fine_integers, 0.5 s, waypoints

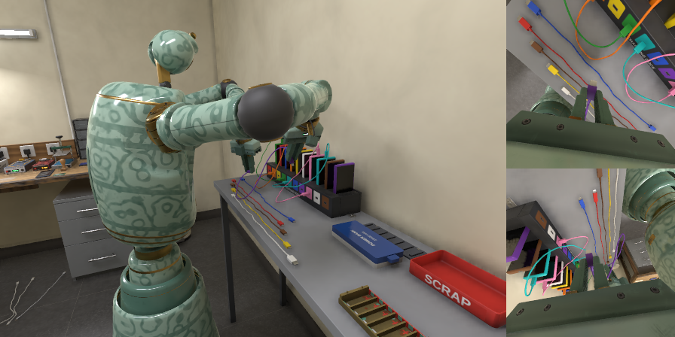R 430 -218 213, -1 54 -84, -100 0 1, 11. L 384 40 115, 17 12 -98, 53 -85 -1, 15. Base. Camera 35 -956 406, 33 91 -26, 93 -35 -4
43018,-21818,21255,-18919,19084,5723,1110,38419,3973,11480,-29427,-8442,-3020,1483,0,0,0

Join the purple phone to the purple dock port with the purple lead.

48715,-24763,25446,-16627,16715,8510,28,40065,-5668,11285,-30851,-2859,-3152,0,16,-2,-1
